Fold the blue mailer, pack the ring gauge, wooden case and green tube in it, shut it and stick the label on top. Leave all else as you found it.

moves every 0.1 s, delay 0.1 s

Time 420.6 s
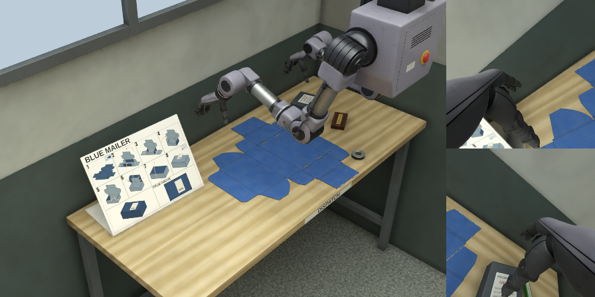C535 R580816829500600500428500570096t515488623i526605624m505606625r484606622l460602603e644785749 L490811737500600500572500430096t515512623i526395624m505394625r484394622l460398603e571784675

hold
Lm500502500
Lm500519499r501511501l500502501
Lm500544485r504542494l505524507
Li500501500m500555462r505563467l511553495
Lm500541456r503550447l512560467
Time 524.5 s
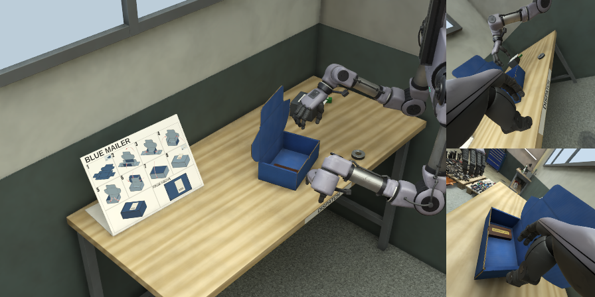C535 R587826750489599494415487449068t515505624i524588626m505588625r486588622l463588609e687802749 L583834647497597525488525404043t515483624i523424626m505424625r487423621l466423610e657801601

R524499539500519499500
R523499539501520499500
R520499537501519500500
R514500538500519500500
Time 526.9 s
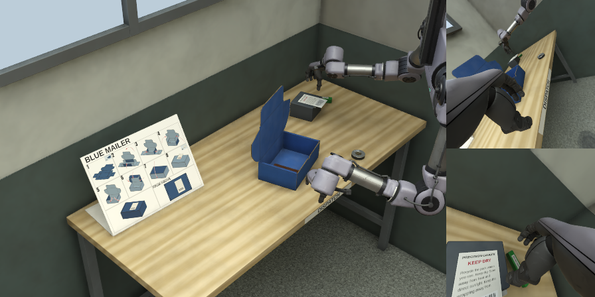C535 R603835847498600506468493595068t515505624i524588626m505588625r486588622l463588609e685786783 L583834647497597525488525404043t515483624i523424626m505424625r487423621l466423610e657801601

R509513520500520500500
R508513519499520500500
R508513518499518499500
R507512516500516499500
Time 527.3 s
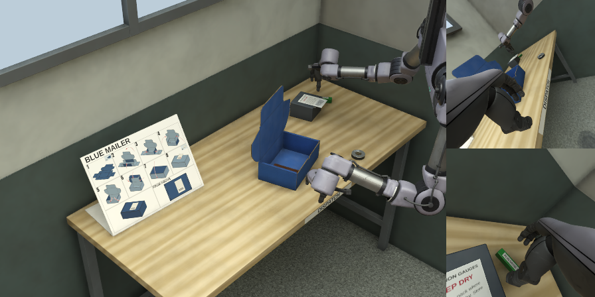C535 R607840854499600506493494600068t515505624i524588626m505588625r486588622l463588609e678786782 L583834647497597525488525404043t515483624i523424626m505424625r487423621l466423610e657801601

R506509512501512500500
R503505505500506500500
hold
R500500500
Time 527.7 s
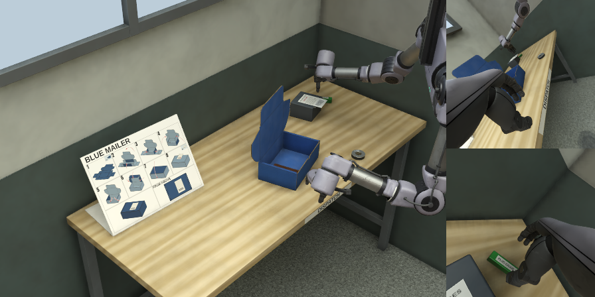C535 R609844859501600505511495599068t515505624i524588626m505588625r486588622l463588609e670785781 L583834647497597525488525404043t515483624i523424626m505424625r487423621l466423610e657801601

hold
hold
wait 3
R505512499499503500500t500503500i500497500m500496500r500497500l501497500
R509524499498505500500t500507500i499494500m500493500r501494500l501493500
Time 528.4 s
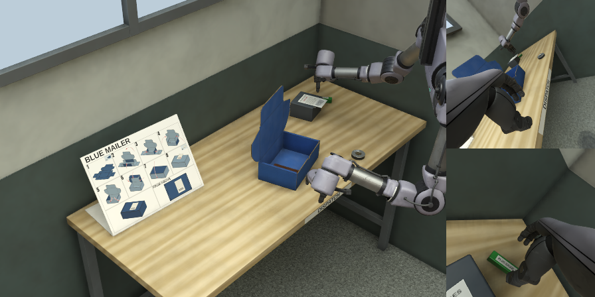C535 R609844859501600505511495599068t515505624i524588626m505588625r486588622l463588609e671785781 L583834647497597525488525404043t515483624i523424626m505424625r487423621l466423610e657801601

R508529498498505500500t500510500i499491500m500490500r501491500l502491500
R505527499498504500500t500511500i499490500m500490500r501490500l502491500
R502526499t500504500i500495500m500495500r500495500l501496500
R501524500t500503500i500495500m500496500r500495500l501497500
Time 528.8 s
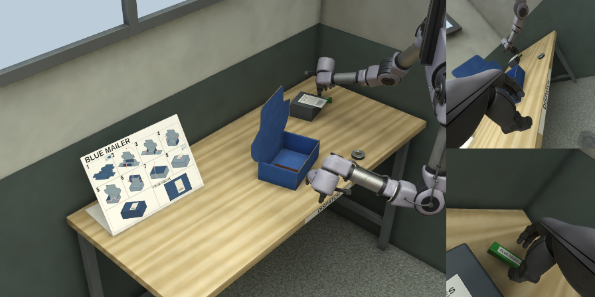C535 R613857859501600502518498598047t515516624i523577626m505577625r486578622l466577610e664785778 L583834647497597525488525404043t515483624i523424626m505424625r487423621l466423610e657801601

R500514499t500503500
R500504500t500506499i500495499m500498499
Rt500501500i500499500m500499500
Rt500502500i500499500
